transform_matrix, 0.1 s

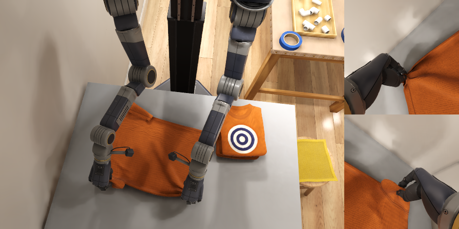R 630 -230 839, 9 -1 -100, 99 -8 10, 0, tips 15 37 125, 21 51 126, 9 52 126, -12 47 122, -28 49 109. L 637 88 815, 9 -2 -100, -99 13 -9, 0, tips 15 -38 124, 22 -52 126, 3 -48 125, -12 -47 122, -28 -49 109. Base. Camera 739 56 1890, -38 -6 -92, -13 99 -1
right matrix: 0.078 0.992 0.094 0.630 0.997 -0.077 -0.014 -0.230 -0.007 0.095 -0.995 0.839; gripper: 0.000; thumb: 0.015 0.037 0.125; index: 0.021 0.051 0.126; middle: 0.009 0.052 0.126; ring: -0.012 0.047 0.122; little: -0.028 0.049 0.109
left matrix: -0.134 -0.987 0.093 0.637 -0.991 0.133 -0.019 0.088 0.006 -0.094 -0.996 0.815; gripper: 0.000; thumb: 0.015 -0.038 0.124; index: 0.022 -0.052 0.126; middle: 0.003 -0.048 0.125; ring: -0.012 -0.047 0.122; little: -0.028 -0.049 0.109
base: 0.000 0.000 0.000

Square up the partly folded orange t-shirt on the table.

right matrix: 0.070 0.987 0.148 0.619 0.997 -0.068 -0.021 -0.228 -0.011 0.149 -0.989 0.850; thumb: 0.022 0.082 0.097; index: 0.018 0.025 0.111; middle: 0.005 0.039 0.117; little: -0.027 0.049 0.109
left matrix: -0.126 -0.980 0.154 0.632 -0.992 0.124 -0.024 0.089 0.005 -0.156 -0.988 0.821; thumb: 0.022 -0.082 0.098; index: 0.018 -0.023 0.111; middle: 0.005 -0.037 0.118; little: -0.028 -0.048 0.109
